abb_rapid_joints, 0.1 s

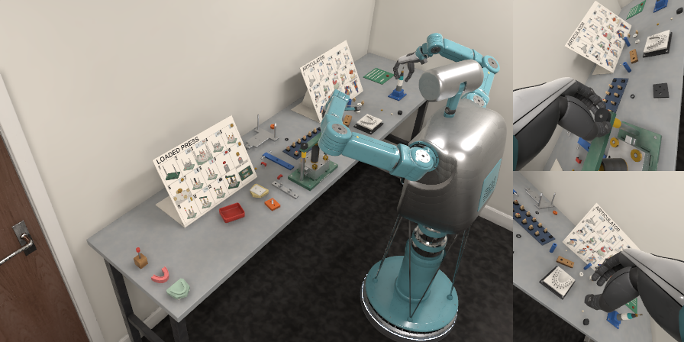R joints 128 82 -87 124 87 -87 42, 427 -352 297, 0 0 -100, 100 0 0, 28, tips 15 25 124, 23 69 125, 7 68 126. L joints 121 39 -104 107 86 -54 36, 523 94 213, -1 1 -100, -80 60 1, 24, tips 15 -29 124, 24 -68 125, 6 -68 125. Torso joints 285. Base. Camera -358 1575 1388, 50 -57 -64, -75 -66 0
T_ROB_R: MoveAbsJ [127.7,81.7,-86.9,124.2,86.6,-86.9,42.4], vmax, fine, tool0;
T_ROB_R: g_MoveTo 27.9;
T_ROB_R: Set_thumb [15.1,25.4,124.3];
T_ROB_R: Set_index [23.4,68.6,125.3];
T_ROB_R: Set_middle [6.7,68.1,125.7];
T_ROB_L: MoveAbsJ [120.5,38.8,-104.0,106.8,86.0,-54.2,35.8], vmax, fine, tool0;
T_ROB_L: g_MoveTo 24.3;
T_ROB_L: Set_thumb [15.4,-28.8,123.7];
T_ROB_L: Set_index [24.1,-68.2,125.4];
T_ROB_L: Set_middle [6.1,-68.0,124.7];
Set_torso [285.1];
Set_base [0.0,0.0,0.0];

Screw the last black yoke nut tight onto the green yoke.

T_ROB_R: MoveAbsJ [127.8,81.6,-86.8,124.1,86.7,-87.1,42.3], vmax, fine, tool0;
T_ROB_R: g_MoveTo 28.0;
T_ROB_R: Set_thumb [15.3,25.5,124.3];
T_ROB_R: Set_index [23.4,68.7,125.3];
T_ROB_R: Set_middle [6.7,68.0,125.7];
T_ROB_L: MoveAbsJ [112.7,40.0,-95.4,98.4,102.5,-55.2,-2.0], vmax, fine, tool0;
T_ROB_L: g_MoveTo 9.2;
T_ROB_L: Set_thumb [16.3,-37.3,121.6];
T_ROB_L: Set_index [23.2,-62.1,124.2];
T_ROB_L: Set_middle [6.2,-63.7,123.5];
Set_torso [283.5];
Set_base [0.0,0.1,0.0];
